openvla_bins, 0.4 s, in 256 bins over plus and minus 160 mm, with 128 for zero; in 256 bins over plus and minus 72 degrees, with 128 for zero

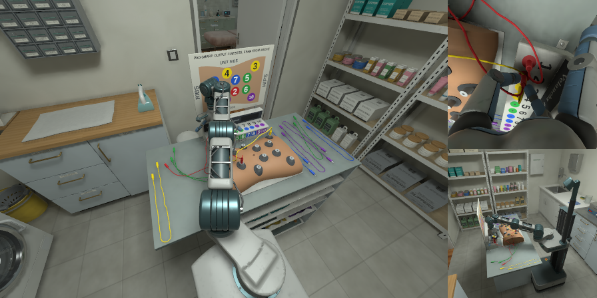R -31 -98 921, 13 70 70, 14 -71 69, 16, tips 0 -17 157, 124 0 138, 0 18 158, -124 0 138. Base. Camera 1570, 0 -70 -71

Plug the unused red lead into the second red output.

128 128 128 128 128 128 0 128 139 123 126 128 130 128 112 120 130 128 130 128 128 128
